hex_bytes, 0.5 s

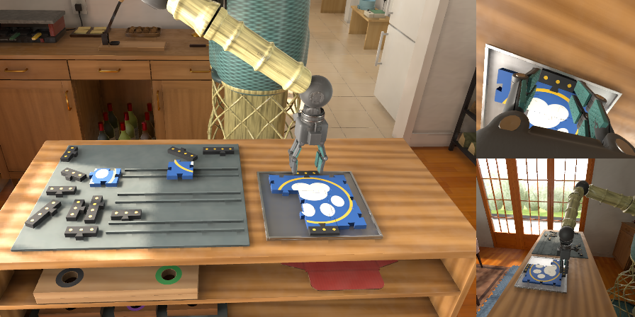R 217 674 1039, 0 100 -1, 99 0 11, 65. Base. Camera 725, 1 53 85, 100 -2 0

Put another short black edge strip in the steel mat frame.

7747807B67F57FF3886BF800800800
